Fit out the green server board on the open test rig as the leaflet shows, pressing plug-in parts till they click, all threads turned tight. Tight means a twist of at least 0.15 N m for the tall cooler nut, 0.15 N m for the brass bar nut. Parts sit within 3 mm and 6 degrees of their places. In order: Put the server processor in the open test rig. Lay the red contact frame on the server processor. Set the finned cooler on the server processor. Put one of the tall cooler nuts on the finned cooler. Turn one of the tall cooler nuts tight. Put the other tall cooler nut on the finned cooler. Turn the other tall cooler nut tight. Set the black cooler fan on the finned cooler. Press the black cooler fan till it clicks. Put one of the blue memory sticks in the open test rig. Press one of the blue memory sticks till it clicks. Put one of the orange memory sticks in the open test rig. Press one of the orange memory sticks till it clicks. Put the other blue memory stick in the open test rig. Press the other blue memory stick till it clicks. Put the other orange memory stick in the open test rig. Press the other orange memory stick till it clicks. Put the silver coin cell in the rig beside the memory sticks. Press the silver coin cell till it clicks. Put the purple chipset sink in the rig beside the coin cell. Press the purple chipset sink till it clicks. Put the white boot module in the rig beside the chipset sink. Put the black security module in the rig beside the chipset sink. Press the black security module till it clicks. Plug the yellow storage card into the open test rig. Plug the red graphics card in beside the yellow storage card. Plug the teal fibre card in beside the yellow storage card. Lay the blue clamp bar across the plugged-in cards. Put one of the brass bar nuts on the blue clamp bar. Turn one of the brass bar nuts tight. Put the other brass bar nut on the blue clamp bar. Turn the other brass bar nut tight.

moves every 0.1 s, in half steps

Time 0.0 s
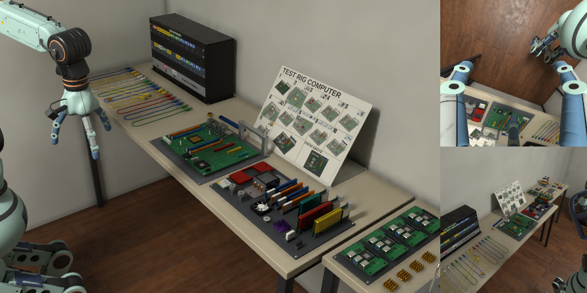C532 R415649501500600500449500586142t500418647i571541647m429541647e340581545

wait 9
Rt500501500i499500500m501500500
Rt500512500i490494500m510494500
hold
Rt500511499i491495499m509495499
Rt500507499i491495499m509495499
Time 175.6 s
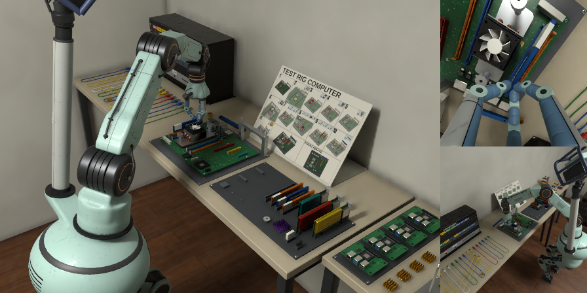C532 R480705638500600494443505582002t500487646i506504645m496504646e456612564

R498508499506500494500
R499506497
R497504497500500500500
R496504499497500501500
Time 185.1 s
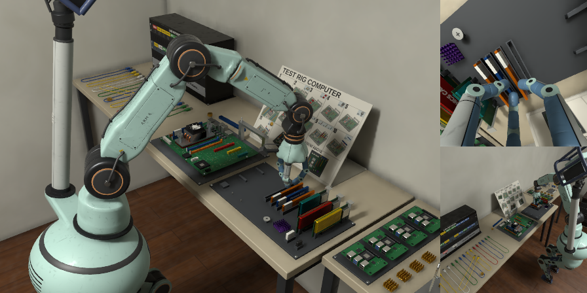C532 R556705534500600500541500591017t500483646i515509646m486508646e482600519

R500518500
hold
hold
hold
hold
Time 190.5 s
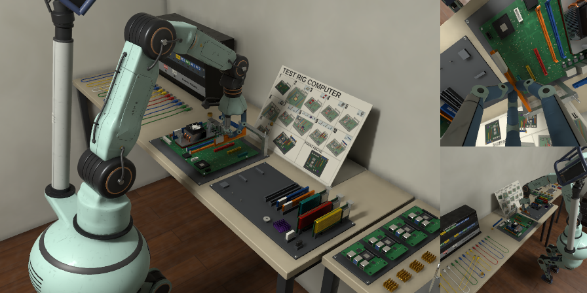C532 R511691586501600503541497591002t500491644i511506646m494501645e458589527

R433500581502500501500
R430500582504500501500
R430500582
R432500583
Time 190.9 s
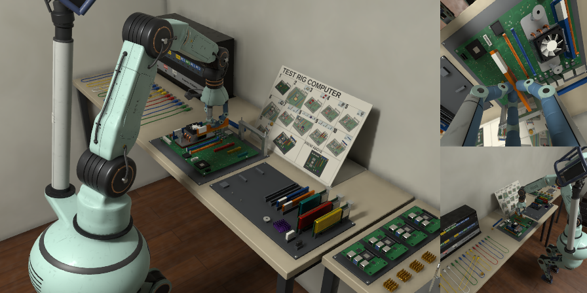C532 R495691604500600504541496591002t500491644i511506646m494501645e455590533

R429500584504500501500
R429500584
R433500579
R433502579
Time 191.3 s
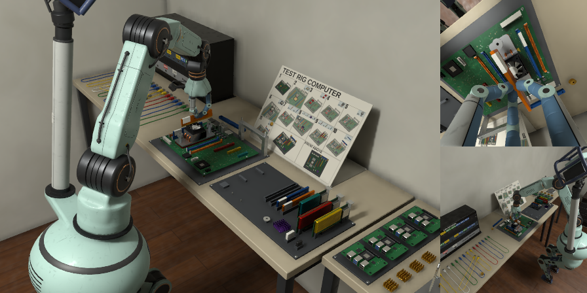C532 R480691622500600505542495591002t500491644i511506646m494501645e453594542

R437510574
R447524562504500501500
R461538546
R478548526
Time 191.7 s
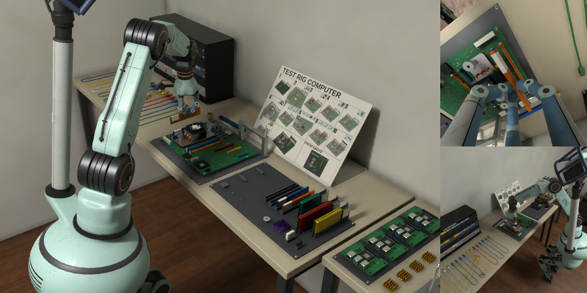C532 R470697634500600506542494591002t500491644i511506646m494501645e451599552

R490546511
R496536505
R497522501t500514492m521495487
R501510498
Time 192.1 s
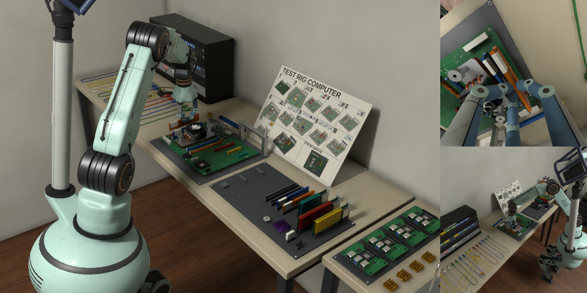C532 R469704635500600507542494591002t500491644i511506646m494501645e451602555

hold
hold
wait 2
R499502502499498497500
R501506503497496495500
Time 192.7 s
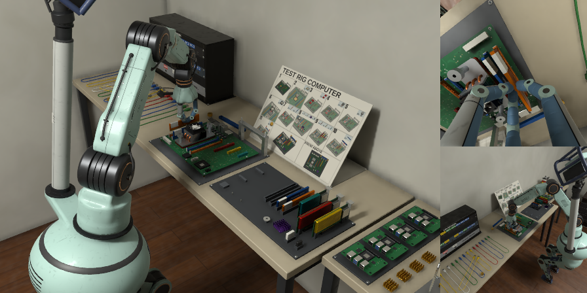C532 R469704635500600506541494591002t500492644i511507646m495502645e451602556

R504510501496496494500
R502510501
R498508499501500498500
R497506497
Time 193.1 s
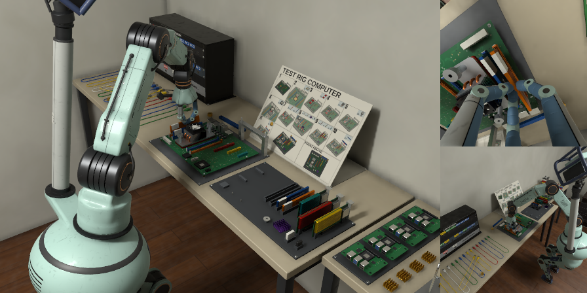C532 R469706635503600505539495592002t500492644i511507646m495502645e451603557

R497502497m520496488
R499502497497500503500
R502504501496500505500
R504508501496500505500
